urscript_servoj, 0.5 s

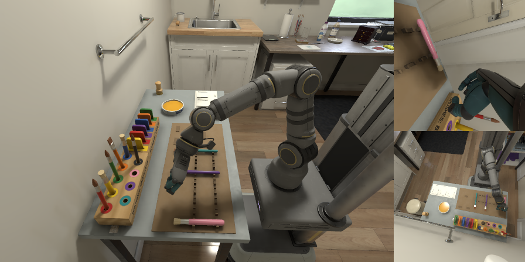R joints 57 15 76 104 21 36 -98, 507 161 103, 52 -5 -85, 5 100 -2, 9, tips 15 24 91, 14 55 92, 6 37 62. Torso joints 329. Base. Camera 424 461 577, 1 -75 -66, -100 -2 1
servoj([0.9996, 0.2704, 1.3211, 1.8213, 0.3606, 0.6290, -1.7162])
rq_move(226)
set_thumb([0.015, 0.024, 0.091])
set_index([0.014, 0.055, 0.092])
set_middle([0.006, 0.037, 0.062])
set_torso([0.329])
set_base([0.000, 0.000, 0.0000])

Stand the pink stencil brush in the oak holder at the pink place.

servoj([0.5550, 0.4532, 1.0630, 1.6292, 0.1804, 0.9167, -1.3062])
set_index([0.015, 0.054, 0.092])
